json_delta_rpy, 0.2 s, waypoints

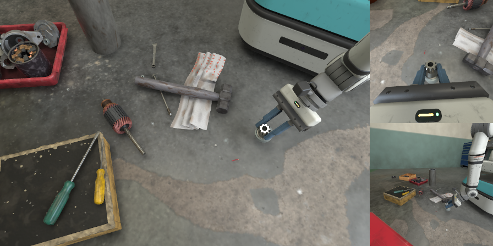R 529 11 72, 55 -40 -73, -54 -84 5, 29. Camera 873 -23 646, -39 -25 -89, -52 86 -1

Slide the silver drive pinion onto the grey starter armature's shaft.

{"arm": {"position": {"x": 17.8, "y": -12.8, "z": 15.1}, "rotation": {"roll": 8.3, "pitch": 7.0, "yaw": 11.5}, "grip": 0.00}}
